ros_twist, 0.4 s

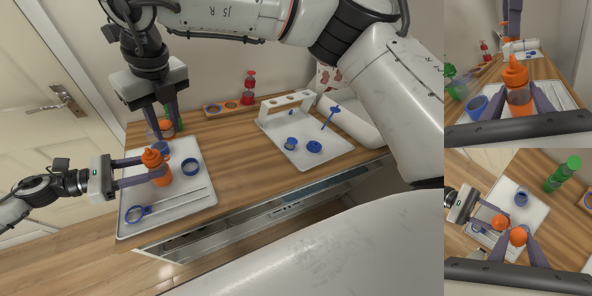R 474 9 1075, 17 8 -98, 44 -90 0, 40. L 468 73 950, 14 -95 -27, -99 -15 0, 56. Base. Head -20 49. Camera 143 -27 1342, 62 -23 -75, -34 -94 0

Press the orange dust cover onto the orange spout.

right_twist: {linear: {x: -0.019, y: 0.148, z: -0.021}, angular: {x: 0.01, y: 0.00, z: 0.16}}
right_gripper: {position: 0.034}
left_twist: {linear: {x: 0.000, y: 0.000, z: 0.000}, angular: {x: 0.00, y: 0.00, z: 0.00}}
left_gripper: {position: 0.047}
cmd_vel: {linear: {x: 0.000, y: 0.000}, angular: {z: 0.000}}
head: {pan: 0.00, tilt: 0.00}
